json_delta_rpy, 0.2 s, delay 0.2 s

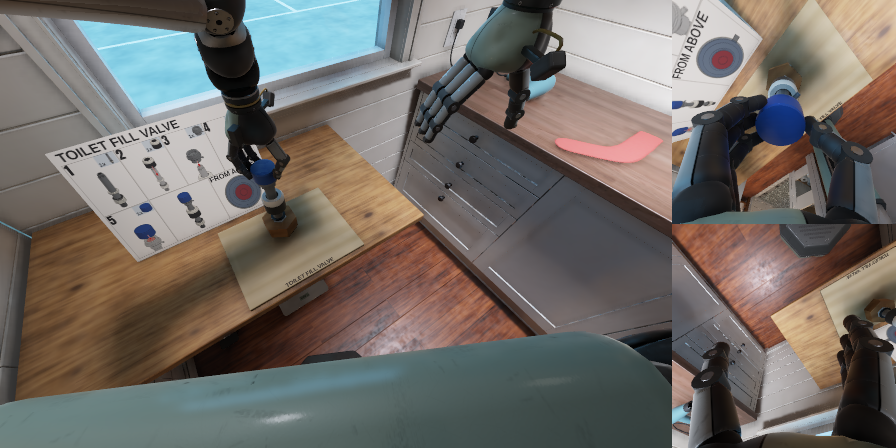R 460 -266 1210, 0 0 -100, 0 100 0, 126, tips 0 -75 145, 23 74 147, 0 74 147, -23 74 147. L 541 106 1071, 1 1 -100, -43 -90 -2, 48, tips 0 30 144, 23 -27 145, 0 -36 146, -23 -27 145. Camera 124 -9 1437, 57 -6 -82, -11 -99 0

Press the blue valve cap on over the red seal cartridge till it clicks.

{"right": {"position": {"x": 0.6, "y": -0.2, "z": -0.3}}, "left": {"position": {"x": 0.1, "y": -0.1, "z": 5.6}, "thumb": {"thumb_x": 0.0, "thumb_y": 11.5, "thumb_z": 2.5}, "index": {"index_x": 0.0, "index_y": -5.6, "index_z": 0.5}, "middle": {"middle_x": 0.0, "middle_y": -9.8, "middle_z": 1.1}, "ring": {"ring_x": 0.0, "ring_y": -5.1, "ring_z": 0.5}}}
